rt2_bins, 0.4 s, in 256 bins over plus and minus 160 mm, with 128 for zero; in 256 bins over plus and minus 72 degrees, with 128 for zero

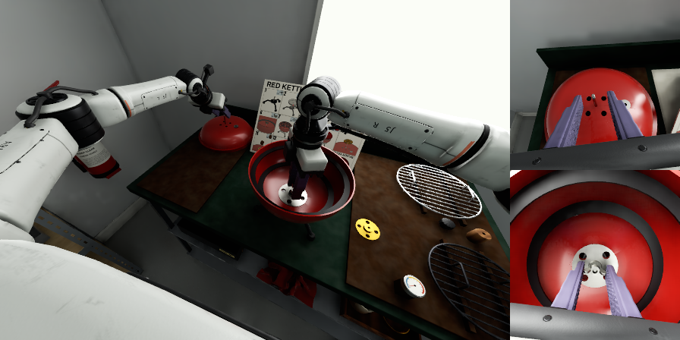R 466 21 115, 0 0 -100, -91 -41 0, 36. L 765 397 132, 69 3 -72, 4 -100 0, 43. Base. Camera 146 27 500, 66 23 -72, 33 -94 0

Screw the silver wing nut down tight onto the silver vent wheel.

0 128 128 128 128 128 128 158 128 128 128 128 128 128 170 128 128 128
